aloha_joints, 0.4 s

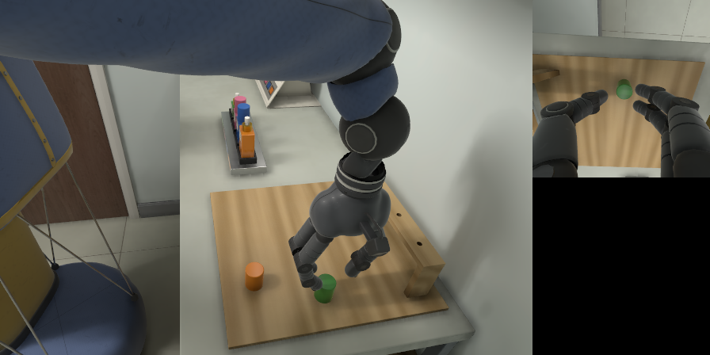R joints 125 30 -129 93 -69 28 -48, 839 -234 78, 0 0 -100, -96 -28 0, 43, tips 0 -34 176, 15 32 178, -15 32 178. Torso joints 535. Base. Camera 739 -586 531, -4 78 -62, 99 9 5
[2.175, 0.520, -2.244, 1.622, -1.202, 0.490, -0.833, 0.28, 0.000, -0.034, 0.176, 0.015, 0.032, 0.178, -0.015, 0.032, 0.178, 0.535, 0.000, 0.000, 0.000]

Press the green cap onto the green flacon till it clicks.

[2.157, 0.530, -2.244, 1.637, -1.190, 0.466, -0.823, 0.29, 0.000, -0.034, 0.176, 0.015, 0.032, 0.178, -0.015, 0.032, 0.178, 0.535, 0.000, 0.000, 0.000]
